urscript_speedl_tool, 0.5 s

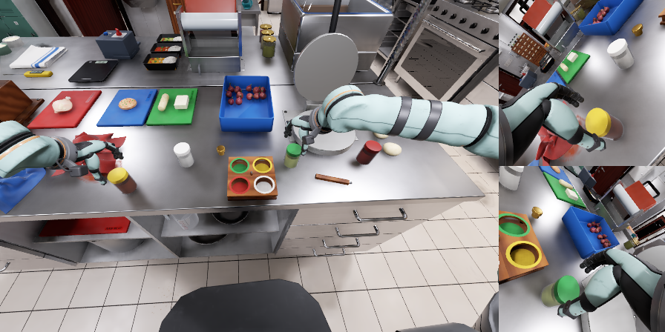R 142 410 403, 0 100 0, -44 0 90, 70, tips 13 -2 104, 18 80 106, 3 81 105. L -359 408 302, 0 100 0, -7 0 -100, 70, tips 13 2 105, 18 -80 105, 3 -81 105. Base. Head -6 46. Camera 1369, 1 79 61, 100 -1 0

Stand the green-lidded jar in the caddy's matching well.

speedl(in_tool([-0.001, 0.001, 0.005, -0.02, 0.01, 0.00]), a=5) # right
rq_move(32) # right
set_thumb([0.000, 0.000, 0.000]) # right
set_index([0.000, 0.000, 0.000]) # right
set_middle([0.000, 0.000, 0.000]) # right
speedl(in_tool([0.001, -0.003, 0.007, 0.01, 0.00, 0.02]), a=5) # left
rq_move(34) # left
set_thumb([0.000, 0.000, 0.000]) # left
set_index([0.000, 0.000, 0.000]) # left
set_middle([0.000, 0.000, 0.000]) # left
set_base([0.000, 0.000, 0.000])
set_head([0.00, 0.00])
